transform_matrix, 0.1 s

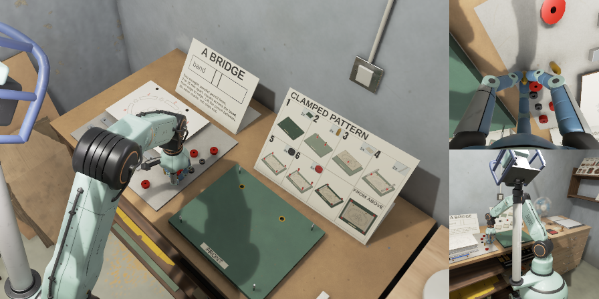R 391 287 36, 0 1 -100, 59 81 0, 6, tips 0 -11 146, 10 6 146, -9 5 146. Base. Camera 77 -445 1147, 35 52 -78, 83 -55 1
matrix: -0.806 0.592 -0.004 0.391 0.592 0.806 0.007 0.287 0.007 0.004 -1.000 0.036; gripper: 0.006; thumb: 0.000 -0.011 0.146; index: 0.010 0.006 0.146; middle: -0.009 0.005 0.146
base: 0.000 0.000 0.000

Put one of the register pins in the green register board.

gripper: 0.000; thumb: 0.000 0.002 0.139; index: -0.006 -0.004 0.136; middle: 0.007 -0.004 0.135
